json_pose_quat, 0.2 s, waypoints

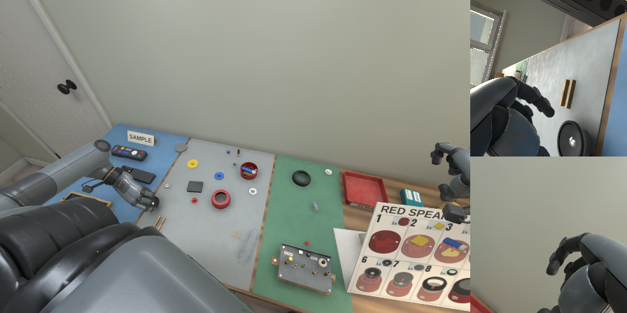R 591 -180 1164, 49 0 -87, 82 34 46, 26, tips 17 17 108, 27 75 109, 6 44 74, -13 40 67. L 231 511 874, 46 -17 -87, 21 97 -8, 41, tips 17 -7 123, 27 -85 125, 6 -44 75, -13 -40 66. Base. Camera 115 45 1516, 55 38 -74, 57 -82 0
{"right": {"position": [0.591, -0.180, 1.164], "rotation": [0.208, 0.554, 0.793, 0.147], "gripper": 0.026, "thumb": [0.017, 0.017, 0.108], "index": [0.027, 0.075, 0.109], "middle": [0.006, 0.044, 0.074], "ring": [-0.013, 0.040, 0.067]}, "left": {"position": [0.231, 0.511, 0.874], "rotation": [0.246, 0.093, 0.963, -0.064], "gripper": 0.041, "thumb": [0.017, -0.007, 0.123], "index": [0.027, -0.085, 0.125], "middle": [0.006, -0.044, 0.075], "ring": [-0.013, -0.040, 0.066]}, "base": [0.000, 0.000, 0.000]}

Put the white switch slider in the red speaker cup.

{"right": {"index": [0.026, 0.075, 0.109], "middle": [0.006, 0.044, 0.075], "ring": [-0.013, 0.040, 0.066]}, "left": {"position": [0.231, 0.512, 0.887], "rotation": [0.247, 0.093, 0.962, -0.065], "thumb": [0.016, -0.006, 0.123], "index": [0.027, -0.086, 0.125], "middle": [0.006, -0.044, 0.074]}, "base": [0.000, 0.000, 0.001]}
